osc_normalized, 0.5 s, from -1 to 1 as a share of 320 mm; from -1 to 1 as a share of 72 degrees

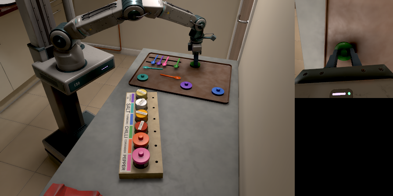R 568 469 29, 8 5 -100, 53 -85 0, 33. Base. Camera 1032 -592 679, -47 61 -63, 80 60 -1

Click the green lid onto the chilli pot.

[0.004, -0.024, 0.055, 0.000, 0.000, 0.000, 1.00, 0.000, 0.000, 0.000]
